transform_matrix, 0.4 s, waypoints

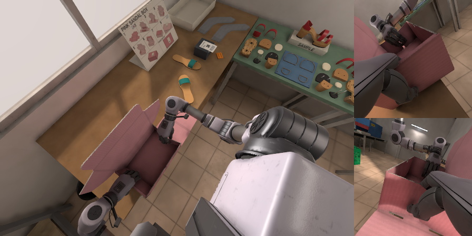R 308 -141 861, -30 29 -91, 2 96 30, 0, tips 14 39 123, 21 50 124, 5 53 125, -11 54 122, -29 50 110. L 335 135 856, 0 -8 -100, 0 100 -8, 19, tips 14 -40 122, 23 -74 125, 5 -74 124, -13 -74 121, -34 -75 109. Base. Camera 191 -47 1591, 20 -30 -93, -83 -56 0
right matrix: -0.955 0.021 -0.295 0.308 -0.068 0.955 0.288 -0.141 0.288 0.296 -0.911 0.861; gripper: 0.000; thumb: 0.014 0.039 0.123; index: 0.021 0.050 0.124; middle: 0.005 0.053 0.125; ring: -0.011 0.054 0.122; little: -0.029 0.050 0.110
left matrix: -1.000 0.001 -0.001 0.335 0.001 0.997 -0.077 0.135 0.001 -0.077 -0.997 0.856; gripper: 0.019; thumb: 0.014 -0.040 0.122; index: 0.023 -0.074 0.125; middle: 0.005 -0.074 0.124; ring: -0.013 -0.074 0.121; little: -0.034 -0.075 0.109
base: 0.000 0.000 0.000

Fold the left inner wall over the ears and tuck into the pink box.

right matrix: -0.952 0.030 -0.305 0.305 -0.064 0.954 0.294 -0.139 0.299 0.299 -0.906 0.856; thumb: 0.018 0.066 0.111; index: 0.019 0.032 0.114; middle: 0.005 0.037 0.114; ring: -0.011 0.048 0.120; little: -0.029 0.051 0.110
left matrix: -1.000 -0.004 0.001 0.334 -0.004 0.988 -0.155 0.139 0.000 -0.155 -0.988 0.860; gripper: 0.004; thumb: 0.019 -0.067 0.110; index: 0.022 -0.057 0.121; middle: 0.005 -0.067 0.123; ring: -0.013 -0.070 0.120; little: -0.034 -0.072 0.109
